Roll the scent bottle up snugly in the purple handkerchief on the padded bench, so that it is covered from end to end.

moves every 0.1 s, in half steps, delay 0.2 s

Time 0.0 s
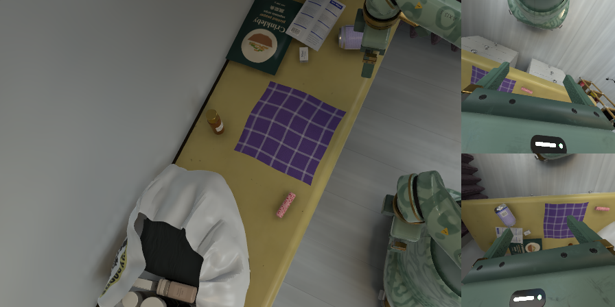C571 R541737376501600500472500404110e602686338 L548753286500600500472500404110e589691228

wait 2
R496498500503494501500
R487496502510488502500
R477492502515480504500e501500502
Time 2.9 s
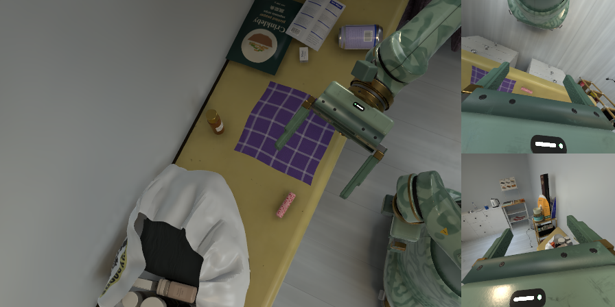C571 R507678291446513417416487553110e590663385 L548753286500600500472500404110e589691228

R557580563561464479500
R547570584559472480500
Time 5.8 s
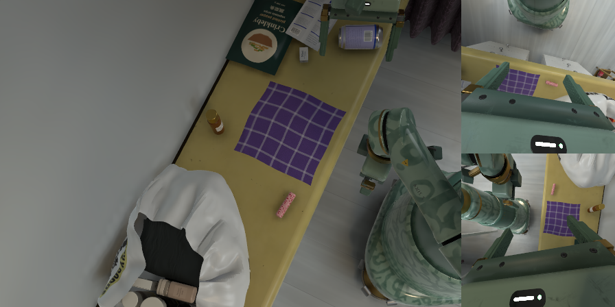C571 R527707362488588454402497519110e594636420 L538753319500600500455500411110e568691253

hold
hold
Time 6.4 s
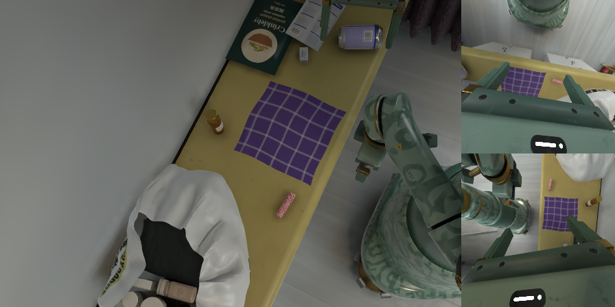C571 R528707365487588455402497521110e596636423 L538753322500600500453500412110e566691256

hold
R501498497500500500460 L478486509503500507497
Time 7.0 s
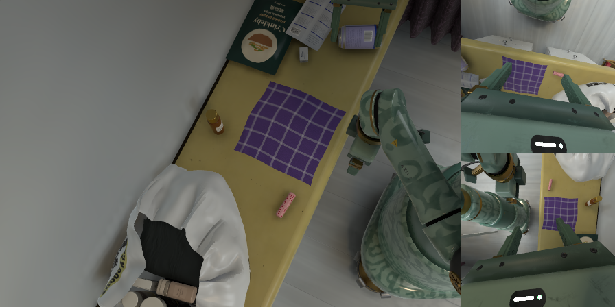C571 R528707365487588455403497522053e596636423 L528748326491600505453500412101e562690258

L405446542516500528494e445488511
L405446542516500528500e443486510
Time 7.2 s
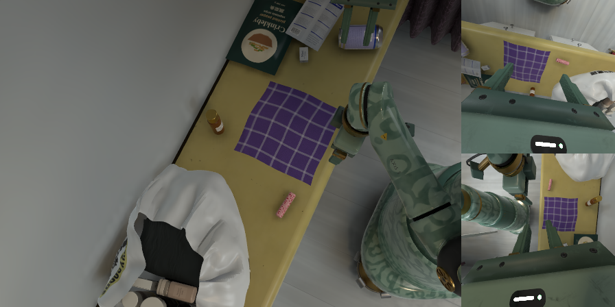C571 R528707365487588455403497522022e596636423 L518742331482598510453500412095e557689259

L403446543515500526495e445484515
L403444543515502526500e448480516
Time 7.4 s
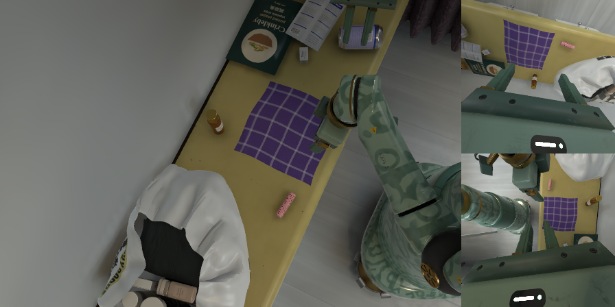C571 R528707365487588455403497522022e596636423 L507736335472595515453500412089e551688261

L406444541515502526494e450478515
L405442542516500528500e450476515
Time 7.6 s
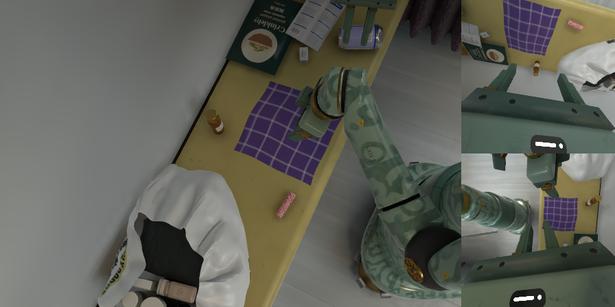C571 R528707365487588455403497522022e596636423 L497731340463591520452500412084e545686263

L406444541516500528494e451474517
L406444541514500529500e451470517
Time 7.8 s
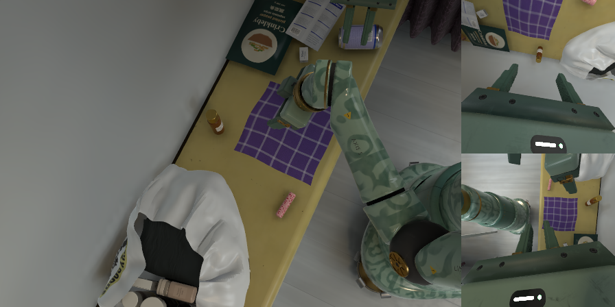C571 R528707365487588455403497522022e596636423 L486724345454585525452500412078e540683265

L404444540514500529495
L406444541515500526500
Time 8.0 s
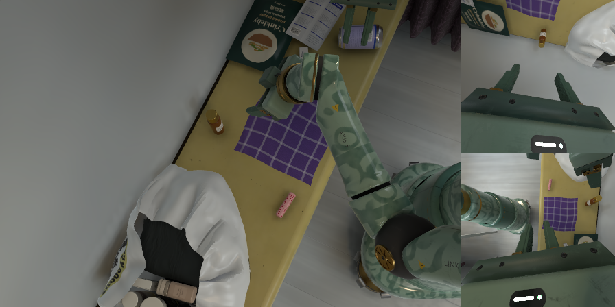C571 R528707365487588455403497522022e596636423 L476718349446579529452500412072e534680267

L412444538515500526497
L432456530512502521500
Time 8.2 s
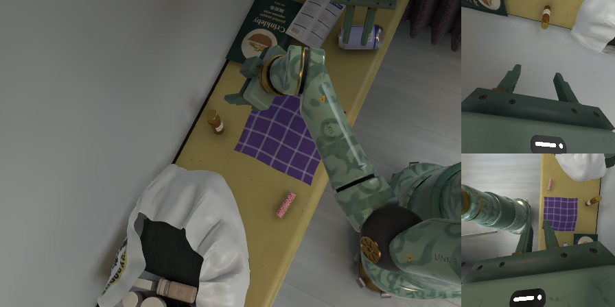C571 R528707365487588455403497522022e596636423 L465712353438571533453500412067e529676270

L454470520509502514500
L478484509
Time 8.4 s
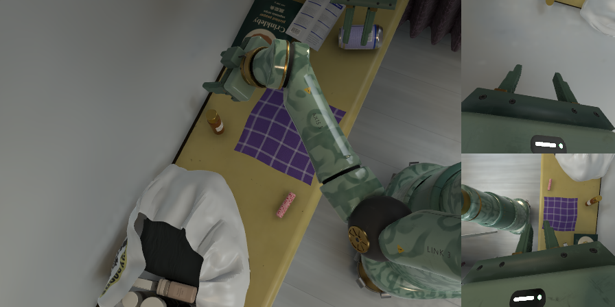C571 R528707365487588455403497522022e596636423 L457707357433564537452500412064e526672272

L495494503502500504500
hold
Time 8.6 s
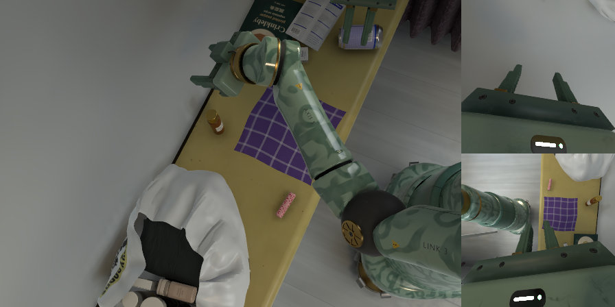C571 R528707365487588455403497522022e596636423 L454705358431562538452500412064e524671273

hold
hold
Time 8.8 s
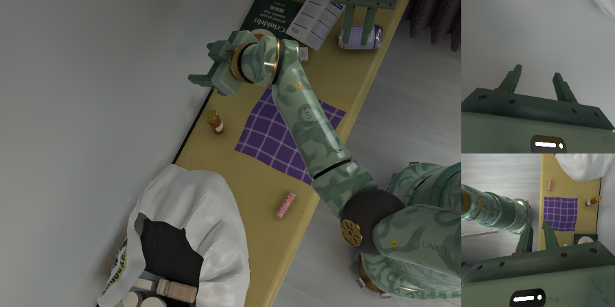C571 R528707365487588455403497522022e596636423 L454705358431561538452500412064e525671273

R502502499 L500504500
R502510499e500514500 L500512500e506516504
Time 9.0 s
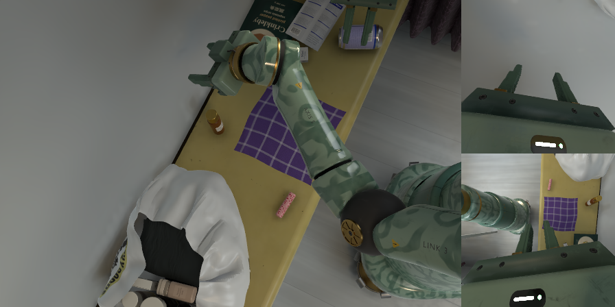C571 R528707365487588455403497522022e596636423 L454705358431561538452500412064e525671273

R500518500e501524502 L502520499e512530506
R500526500e501532502 L502528499e512538507
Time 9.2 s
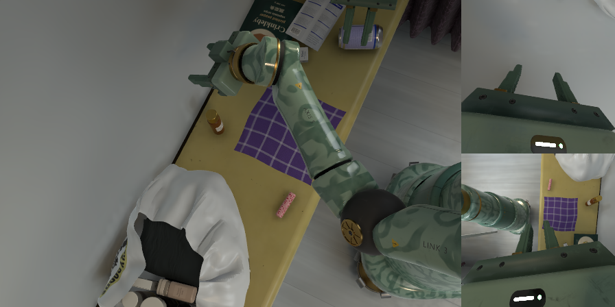C571 R528708365487588455403497522022e596637423 L454706359431561538452500412064e525672273

R500532500e501536502 L500530500e511542508
R502540499e499542503 L500538500e511548508
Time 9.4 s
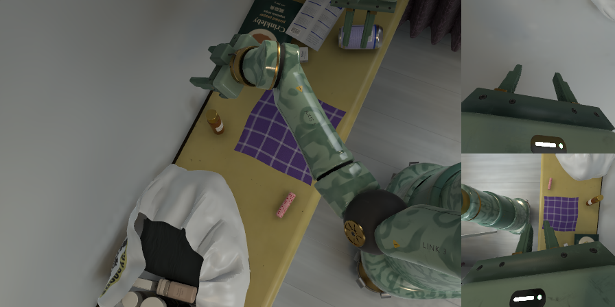C571 R528710365487588455403497522022e596640423 L454710358431561538452500412064e526676274

R502546499e498548501 L502546499e512550507
R499548498e498548501 L502550499e512548507
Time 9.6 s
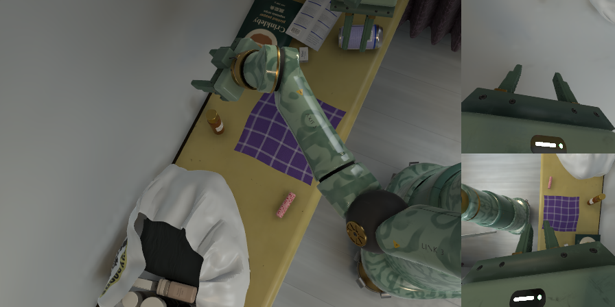C571 R528715365487588455403497522022e596645423 L454714358431561538452500412064e528682275

R500546500e498546501 L500546500e510546506
R500540500e499542503 L500540500e505544506
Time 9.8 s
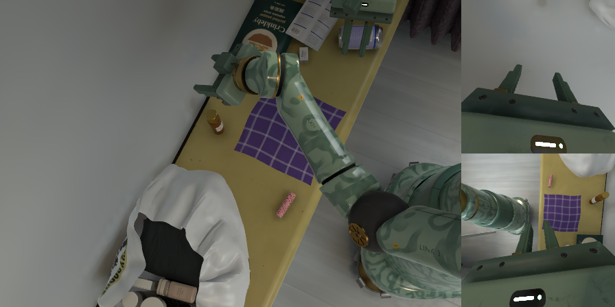C571 R528721365487588455403497522022e596650423 L454720358431561538452500412064e529687275

R502538499e499542503 L502538499e504546505
R501538497e497542504 L502538499e506546504
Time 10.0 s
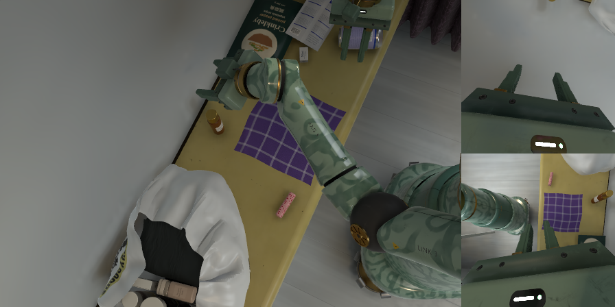C571 R528725365487588455403497522022e596655423 L454725358431561538452500412064e530692276

R500538500e497542504 L500538500e505546506
R500540500e497542504 L500540500e505546506
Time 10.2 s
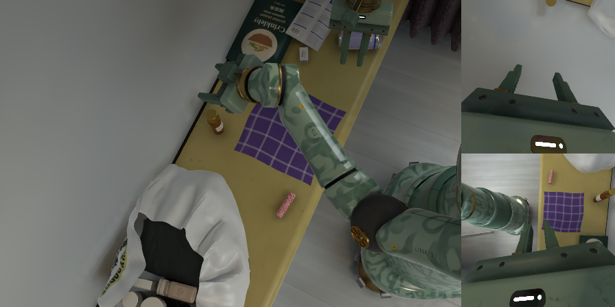C571 R528730365487588455403497522022e595660424 L454729358431561538452500412064e530697276

R500538500e497542504 L500538500e504546505
R500536500e498542505 L502536499e504546503
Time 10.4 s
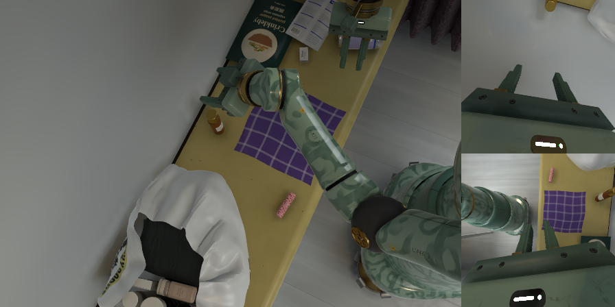C571 R528734365487588455403497522022e595664424 L454733358431561538452500412064e531702277

R502540499e497544504 L502540499499500498500e504546505
R502540499e497542504 L500542500e504546505
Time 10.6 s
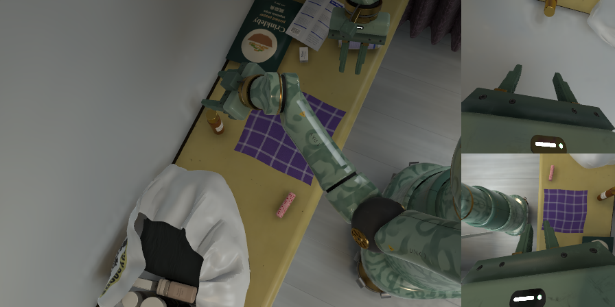C571 R528738365487588455403497522022e595669425 L454737358431561538452500412064e531707277

R502540499e496542506 L501540502e504546505
R500538500e496542506 L502538499e504548505
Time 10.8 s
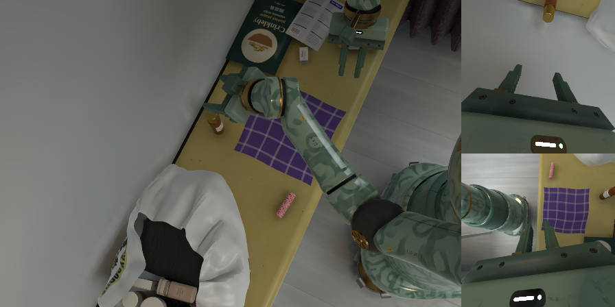C571 R528743365487588455403497522022e595674425 L454742358431562538452500412064e532712278

R500542500e495546504 L502542499e506550504
R502540499e496544506 L500540500e504548505
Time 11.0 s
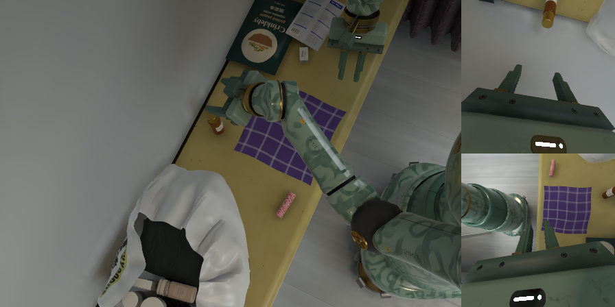C571 R528747365487588455403497522022e595678426 L454747358431562538452500412064e532717278

R502542499e496546506 L500542500e504548505
R500540500e496544506 L500540500e504548505
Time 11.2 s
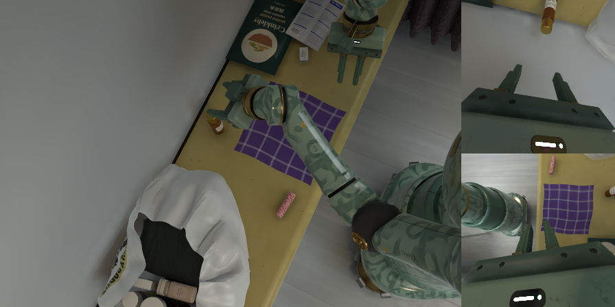C571 R528752365487588455403497522022e594683426 L454752358431562538452500412064e533723279

R502542499e495546504 L500542500e506550504
R502540499e496546506 L500540500e506550504
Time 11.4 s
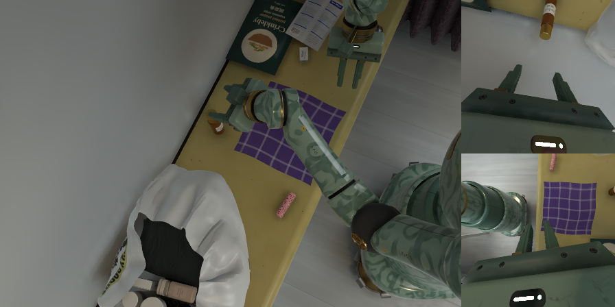C571 R528757365487588455403497522022e594688427 L454756358431562538452500412064e533728279

R500540500e495546507 L502540499e506550504
R500540500e495544507 L502540499e506550504
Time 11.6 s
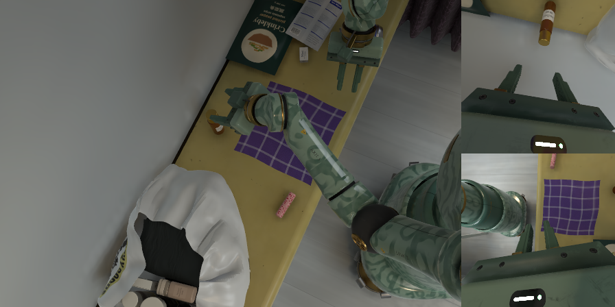C571 R528761365487588455403497522022e594693428 L454761359431562538452500412064e534733280

R500540500e495546507 L500540500e505550506
R500542500e495548507 L500542500e505550506
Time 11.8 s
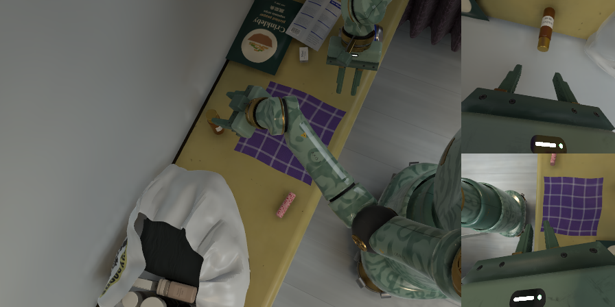C571 R528766365487588455403497522022e593698429 L454765358431562538452500412064e535739280

R500544500e495548507 L500542500e507550505
R502544499e495548507 L500542500e507550505
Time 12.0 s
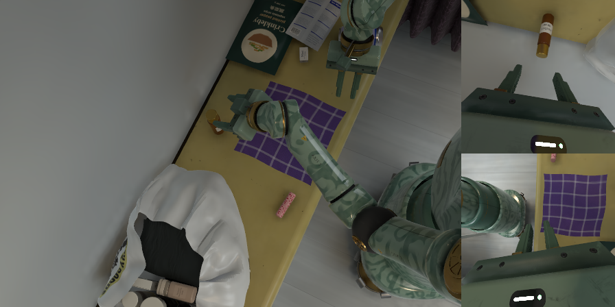C571 R528770365487588455403497522022e593703430 L454770358431562538452500412064e535744281

R502538499e495544507 L500538500e508548507
R502538499e495544507 L502538499e510548506
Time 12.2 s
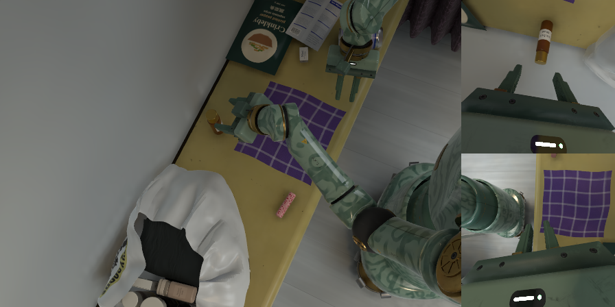C571 R528775365487588455403497522022e592708430 L454775359431562538452500412064e536750281

R502540499e495546507 L502540499e510548506
R500540500e495546507 L500538500e511548508
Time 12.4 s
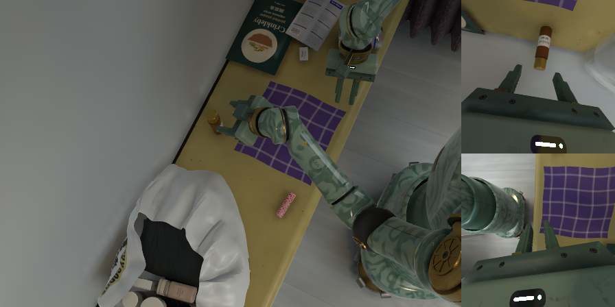C571 R528779365487588455403497522022e592713431 L454779358431562538452500412064e537755282

R500534500e494544510 L500534500e510548511
R500528500e494542512 L500526500e511548513
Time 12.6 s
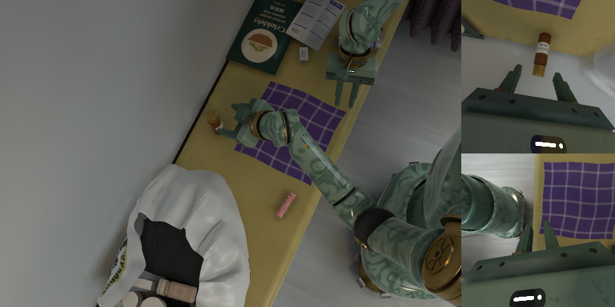C571 R528784365487588455403497522022e591718432 L454783358431562538452500412064e538760283

R499520498e495532509 L501518502503500501500e512536512
R501512497e497520504 L500510500e511520510
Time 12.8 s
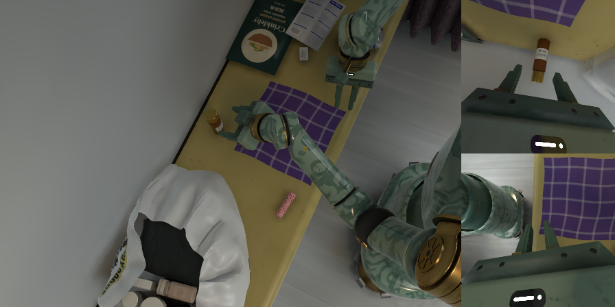C571 R528787365487588455403497522022e591722433 L454786358431562538452500412064e539765285

R502504499 Le511506508
hold
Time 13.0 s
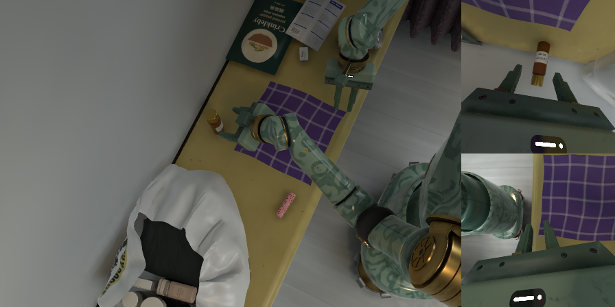C571 R527789365486588455403496522022e590725434 L454788359431562538452501412064e540768286

hold
hold
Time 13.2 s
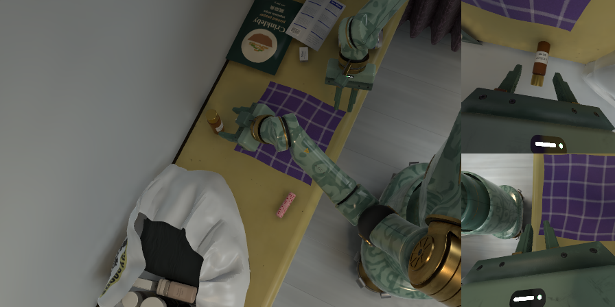C571 R528789365486588455403496522022e590725434 L454788359431562538452501412064e541768286

hold
L481514502498500501497
L463528507498500501490
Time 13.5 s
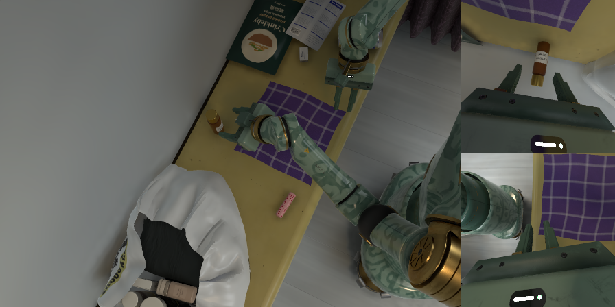C571 R528789365487588455403497522022e590725434 L454788358431562538452501412064e541768286

L459534511
L462532514500500500494
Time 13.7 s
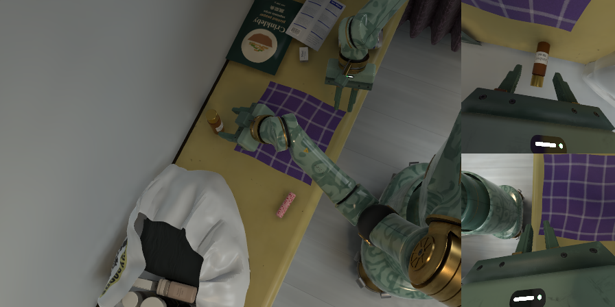C571 R528789365486588455403496522022e591725434 L451790359431562538452500412054e537767287

L467528514
L471524514
